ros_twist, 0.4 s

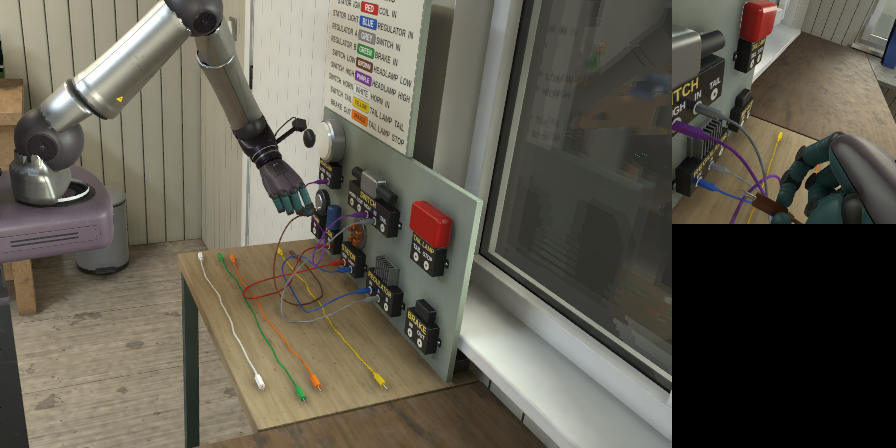R 543 -86 203, 35 -19 -92, -15 -98 15, 0, tips 18 34 107, 21 54 109, 7 45 63, -10 43 56, -22 41 51. Base. Camera -85 -1220 742, 49 78 -39, 86 -50 7

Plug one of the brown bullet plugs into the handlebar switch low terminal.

twist: {linear: {x: 0.113, y: -0.016, z: -0.019}, angular: {x: -0.01, y: 0.01, z: 0.11}}
gripper: {position: 0.000}
thumb: {thumb_x: 0.000, thumb_y: 0.000, thumb_z: 0.000}
index: {index_x: 0.000, index_y: 0.000, index_z: 0.000}
middle: {middle_x: 0.000, middle_y: 0.000, middle_z: 0.000}
ring: {ring_x: 0.000, ring_y: 0.000, ring_z: 0.000}
little: {little_x: 0.000, little_y: 0.000, little_z: 0.000}
cmd_vel: {linear: {x: 0.000, y: 0.000}, angular: {z: 0.000}}
